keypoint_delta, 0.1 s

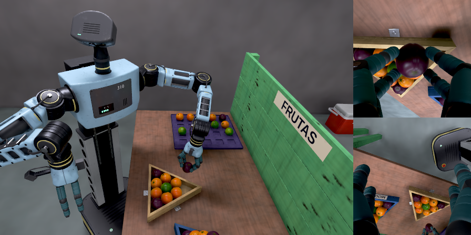R -276 604 412, 0 100 0, -44 0 90, 112, tips 19 -66 131, 19 66 131, -19 66 131, -19 -66 131. L 121 799 724, -15 98 -11, 89 9 -45, 34, tips 19 25 131, 19 -25 131, -19 -26 131, -19 25 131. Base. Camera 928, 5 58 81, 100 -8 0

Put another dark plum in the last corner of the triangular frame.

R500500500 L499529450485497501512501488t500495499i500509498m500508498r500491498 B500500500
